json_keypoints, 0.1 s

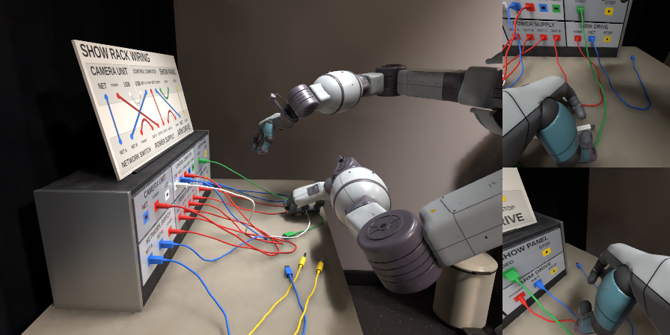R 782 -445 1002, 44 17 -88, 36 -93 0, 21, tips 24 29 133, 25 87 135, 9 54 92. L 617 -381 800, 10 -54 -84, -98 -19 0, 13, tips 24 -34 133, 26 -81 135, 9 -54 93. Base. Camera 691 763 1275, 9 -96 -26, -100 -9 -1
{"right": {"points": [728.9, -466.0, 1107.8, 774.5, -426.0, 1002.2, 789.4, -464.5, 1002.1], "thumb": [24.0, 28.8, 133.2], "index": [25.0, 87.1, 135.4], "middle": [8.9, 54.0, 92.3]}, "left": {"points": [605.2, -316.5, 900.3, 600.9, -384.1, 799.8, 633.5, -377.8, 799.7], "thumb": [24.0, -33.9, 133.0], "index": [26.0, -80.5, 134.8], "middle": [8.5, -54.4, 92.6]}, "base": [0.0, 0.0, 0.000]}

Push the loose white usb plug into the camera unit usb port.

{"right": {"points": [729.7, -466.2, 1107.3, 775.2, -426.1, 1001.7, 790.1, -464.8, 1001.5], "thumb": [24.4, 28.5, 133.1], "index": [25.1, 86.6, 135.5], "middle": [8.9, 54.4, 91.9]}, "left": {"points": [605.8, -315.5, 896.3, 602.4, -382.7, 795.6, 634.3, -376.5, 795.6], "thumb": [19.9, -33.9, 133.3], "index": [25.9, -80.7, 134.9], "middle": [8.5, -54.4, 92.7]}}
